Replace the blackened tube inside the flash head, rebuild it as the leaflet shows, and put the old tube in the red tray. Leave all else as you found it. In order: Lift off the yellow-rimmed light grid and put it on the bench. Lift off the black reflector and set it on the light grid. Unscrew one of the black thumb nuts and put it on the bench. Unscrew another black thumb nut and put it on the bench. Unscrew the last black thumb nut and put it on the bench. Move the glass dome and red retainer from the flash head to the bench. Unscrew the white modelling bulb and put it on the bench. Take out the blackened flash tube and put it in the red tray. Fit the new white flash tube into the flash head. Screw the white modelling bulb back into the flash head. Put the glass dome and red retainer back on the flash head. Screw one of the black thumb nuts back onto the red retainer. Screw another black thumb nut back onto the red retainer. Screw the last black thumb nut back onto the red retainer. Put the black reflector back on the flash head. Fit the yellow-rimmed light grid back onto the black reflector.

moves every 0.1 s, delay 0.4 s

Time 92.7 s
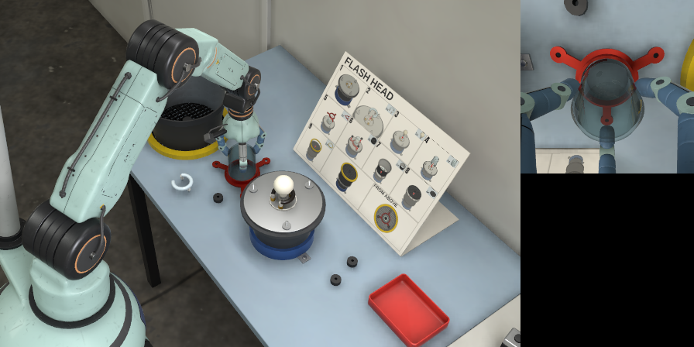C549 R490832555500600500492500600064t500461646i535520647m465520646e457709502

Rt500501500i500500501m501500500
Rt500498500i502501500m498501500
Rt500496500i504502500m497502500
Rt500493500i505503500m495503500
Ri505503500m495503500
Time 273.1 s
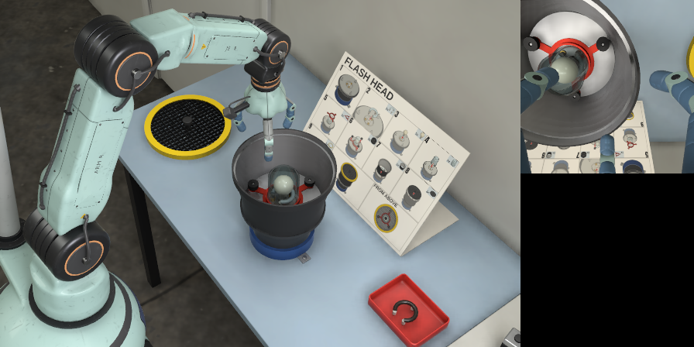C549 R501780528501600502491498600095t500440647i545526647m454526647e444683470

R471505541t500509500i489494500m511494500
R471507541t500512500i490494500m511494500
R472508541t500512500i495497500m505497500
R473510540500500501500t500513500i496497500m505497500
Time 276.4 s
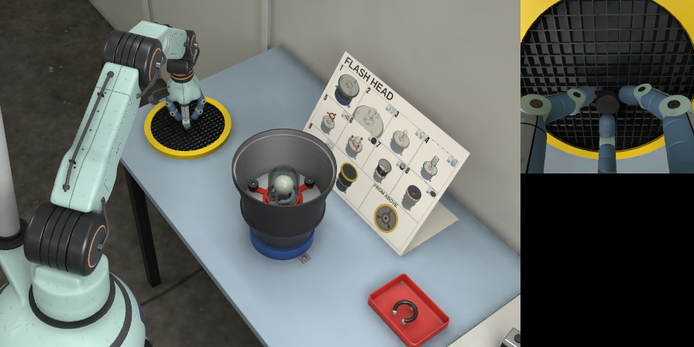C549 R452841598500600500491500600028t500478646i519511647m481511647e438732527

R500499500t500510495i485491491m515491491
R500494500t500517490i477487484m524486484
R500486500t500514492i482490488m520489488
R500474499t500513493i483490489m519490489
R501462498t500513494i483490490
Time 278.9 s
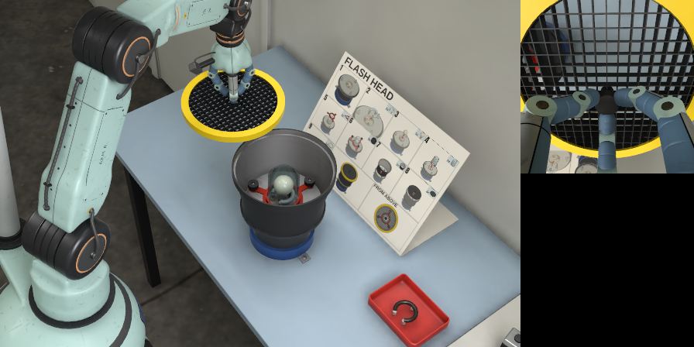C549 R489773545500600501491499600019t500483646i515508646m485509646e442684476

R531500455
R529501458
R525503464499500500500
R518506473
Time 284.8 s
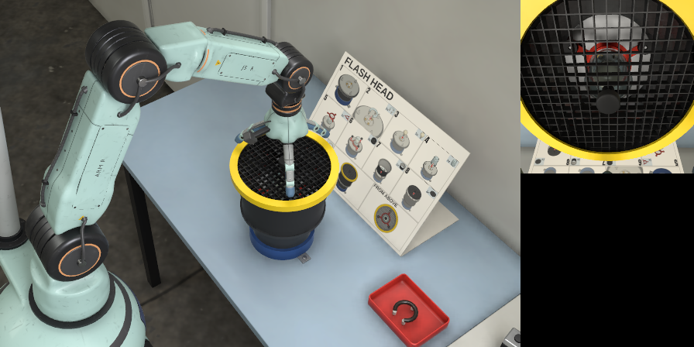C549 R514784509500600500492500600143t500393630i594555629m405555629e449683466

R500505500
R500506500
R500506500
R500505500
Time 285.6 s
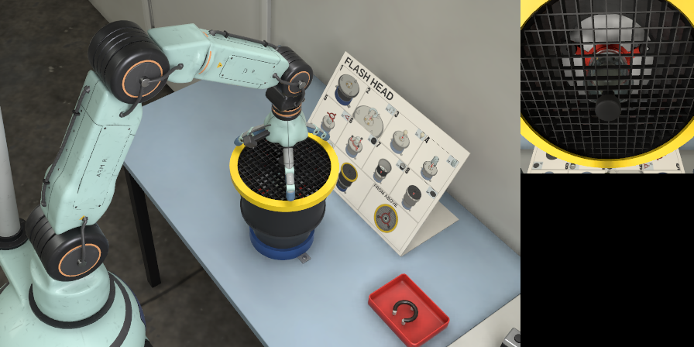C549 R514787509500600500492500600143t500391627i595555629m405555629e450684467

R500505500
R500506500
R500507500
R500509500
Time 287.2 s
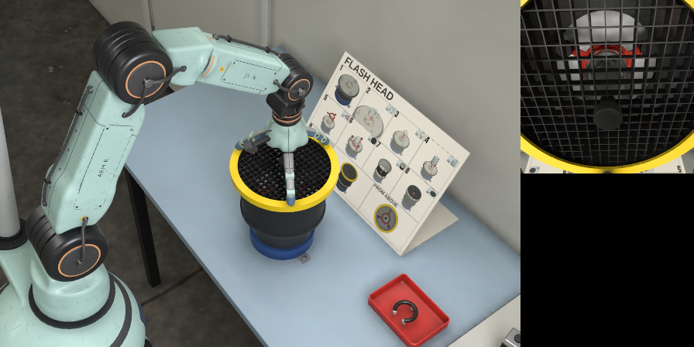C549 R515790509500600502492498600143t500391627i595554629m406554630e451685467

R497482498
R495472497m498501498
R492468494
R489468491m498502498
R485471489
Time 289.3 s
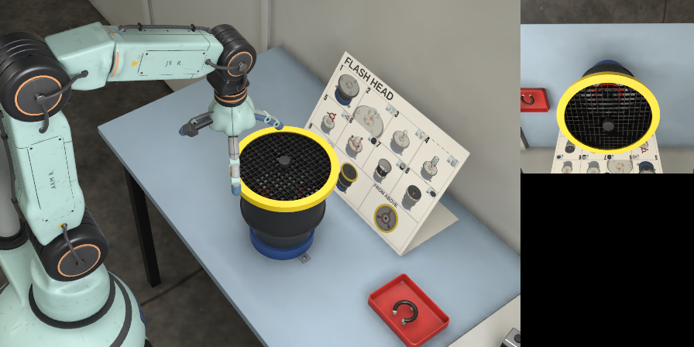C549 R488760490500600500492500600143t500391627i595555629m405555629e417673446

hold
hold
hold
hold
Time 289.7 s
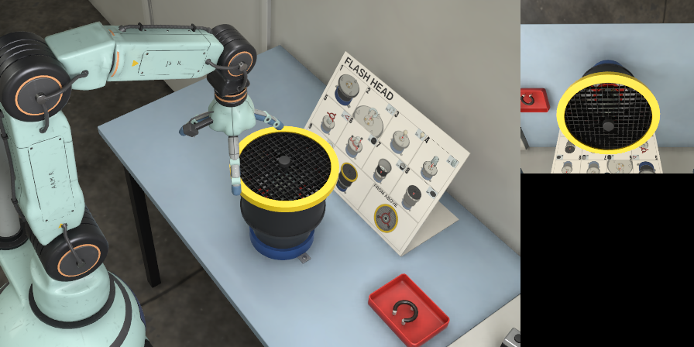C549 R488760490500600500492500600143t500391627i595555629m405555629e417673446

hold
hold
hold
hold
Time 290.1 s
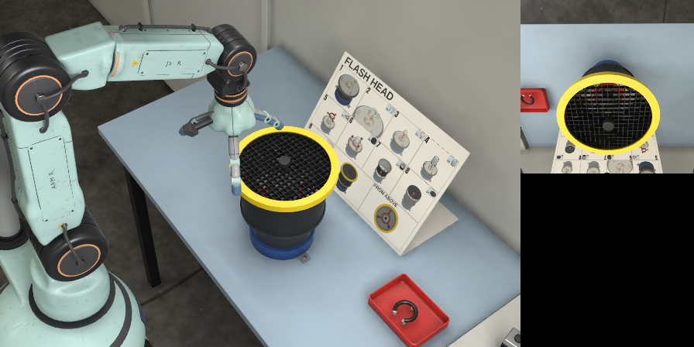C549 R488760490500600500492500600143t500391627i595555629m405555629e417673446

done
